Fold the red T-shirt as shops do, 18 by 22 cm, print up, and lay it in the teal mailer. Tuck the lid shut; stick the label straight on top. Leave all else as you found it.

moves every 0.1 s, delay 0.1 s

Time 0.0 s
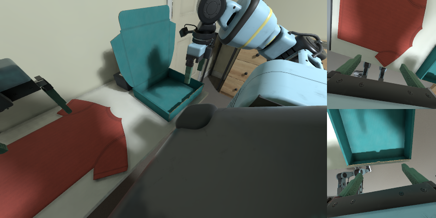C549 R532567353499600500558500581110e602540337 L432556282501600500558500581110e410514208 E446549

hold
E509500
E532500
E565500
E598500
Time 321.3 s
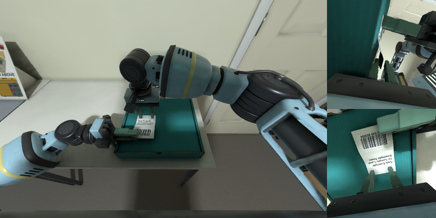C549 R482592318500600500400500499037e556545296 L479587294600503500503400506016e370583239 E500549

R501503500
hold
R500503500500500499497
hold
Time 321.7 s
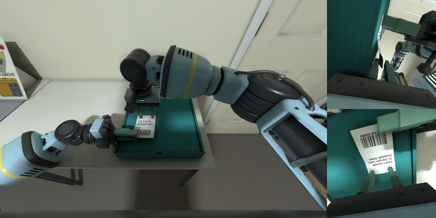C549 R482592318500600500400500499038e556545296 L479587294600503500503400506016e370583239 E500549

R501503500
hold
hold
hold
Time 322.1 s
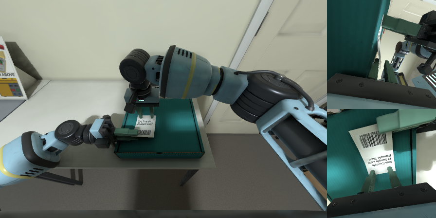C549 R482592318500600500400500499035e556545296 L479587294600503500503400506016e370583239 E500549

hold
L499500499
L499500497
L497500495
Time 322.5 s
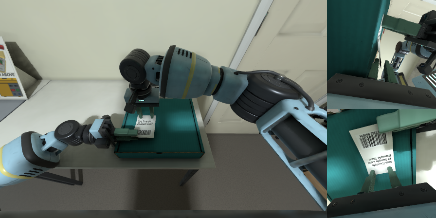C549 R482592318500600500400500499035e556545296 L479587294600502500503400506016e370583239 E500549

L496500494
L495500494
L495500495
L494500495
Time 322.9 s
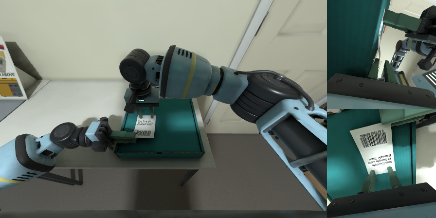C549 R482592318500600500400500499035e556545296 L477587291600503500503400506016e368582237 E500549

L493500495
L493501496e498501491
L493501497e499503491
L494500497e499501494
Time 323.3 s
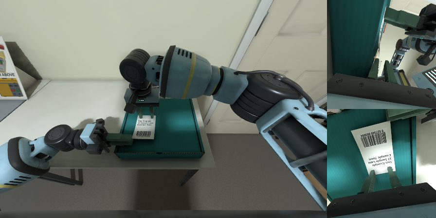C549 R482592318500600500400500499035e556545296 L474587289600503500503400506016e366581233 E500549

L496500498
hold
hold
hold
R501502500 L495497500
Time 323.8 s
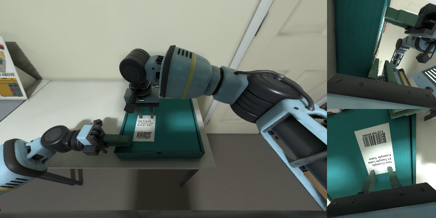C549 R482592318500600500400500499035e556545296 L473587288600503500503400506016e366581231 E500549

R501501500 L488493500e496496493
R501499500 L479488499e494494487
R501497499499501499500 L473484498500500500512e492492482
R500496498 L469480498e492490481
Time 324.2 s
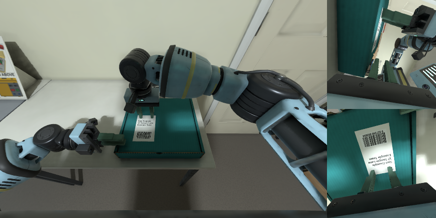C549 R482592318500600500400500499035e556545296 L468584288600503500503400506016e364579228 E500549

R500497496 L467479498500500500521e493491481
R501499490 L467479498e495493482
R501500485 L468479498500501500529e497496484
R501500488 L468477498e499501485
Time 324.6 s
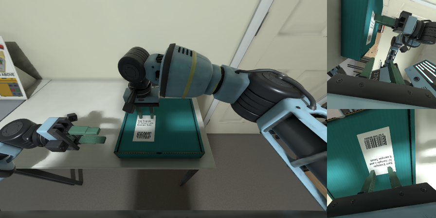C549 R483591316501600500400501500035e556544296 L453575287600503500503400506039e361575220 E500549

R500502493 L469478498500500500540e502507487
R500503497 L469478497500500500531e505512489
R500503498 L472479497500500499528e506514493
R500504499 L478483498e506512498
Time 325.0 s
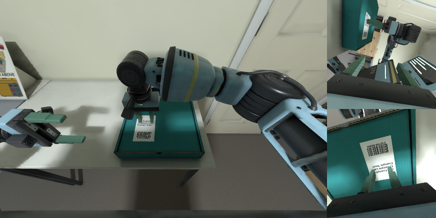C549 R483591312501600500400501500035e557545296 L440566286600503500503400506096e361577214 E500549

L486489499e504509500
L494495500e502504501
Le501502501
L500500500
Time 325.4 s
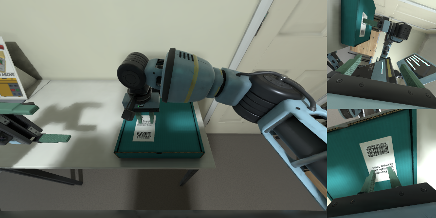C549 R483592312501600499400501500035e557545296 L433560285600502500502400506110e363580213 E500549

hold
hold
R500502500 L500500501
R500503500
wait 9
R500499494
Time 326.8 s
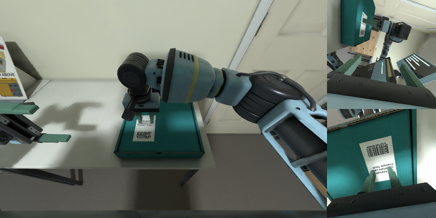C549 R483592312500600500400500500034e558545296 L433560286600502500502400506110e363580213 E500549

R499496487500499500500
R499499486
R500503488
R500504492 L500500500
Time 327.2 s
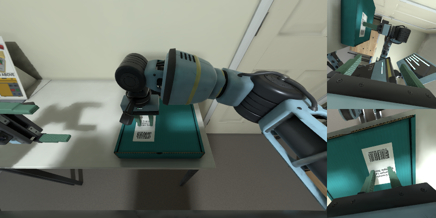C549 R483591308500600500400500499035e558545296 L433560286600502500502400506110e363580213 E500549

hold
hold
hold
R500501500
R500502500
hold
R500503500
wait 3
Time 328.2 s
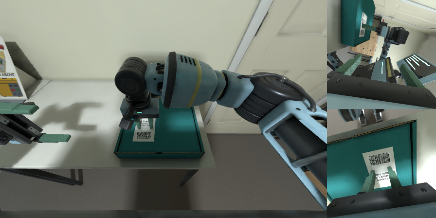C549 R483592306500600500400500499034e559546296 L433560285600502500502400506110e363580213 E500549

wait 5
R500499500
R500496498
R500496493
R500497487500501500500
R501500486
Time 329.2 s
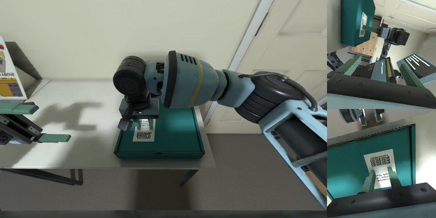C549 R483591304500600500400500499035e559546296 L433560285600502500502400506110e363580213 E500549

R500502488
R500504493
R500504498
hold
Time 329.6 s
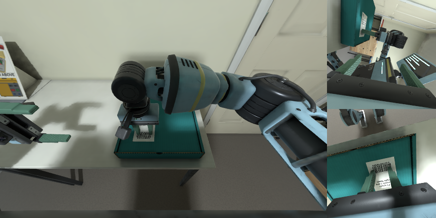C549 R483592299500600500400500500035e559547296 L433560285600502500502400506110e363580213 E500549

R500501500
hold
hold
hold
R500502500
hold
hold
R500503500
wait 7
R500499494500499499500
R500496488
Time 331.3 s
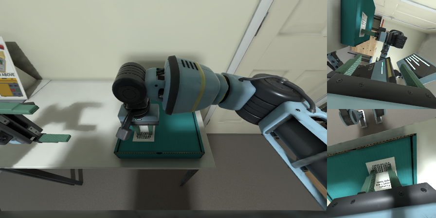C549 R483593299500600500400500500034e559547296 L433560285600502500502400506110e363580213 E500549

R499498486
R500503488
R500504493
hold
